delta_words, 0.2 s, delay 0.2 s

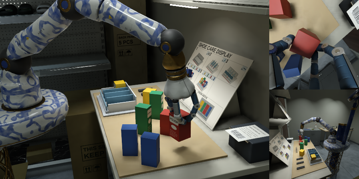R 141 390 766, 19 98 10, 51 -1 -86, 37, tips 0 -56 147, 9 7 146, -9 7 146. Base. Camera 1388, -1 35 94, 100 4 0

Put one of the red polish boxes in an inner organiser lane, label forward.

R left 48 up 82 away 88 cw 4 tipleft 1 close 15t500505500i497497499m503496498 B500500500
